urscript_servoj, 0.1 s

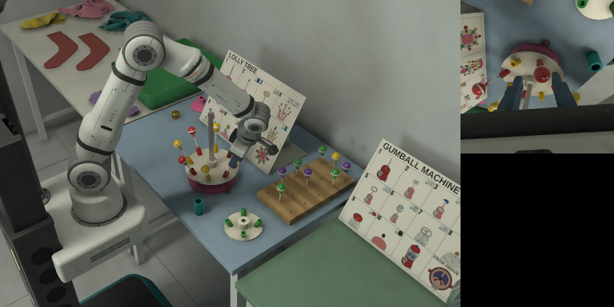R joints 29 23 114 24 57 -159, 473 -143 167, 1 39 -92, -91 -38 -17, 43. Torso joints 469. Base. Camera -301 -1086 1191, 48 60 -64, 78 -62 0
servoj([0.5098, 0.3932, 1.9863, 0.4218, 0.9994, -2.7813])
rq_move(155)
set_torso([0.469])
set_base([0.000, 0.000, 0.0000])

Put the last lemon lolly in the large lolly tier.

servoj([0.5056, 0.4435, 1.8516, 0.3999, 1.0279, -2.7328])
set_base([0.000, 0.000, 0.0001])
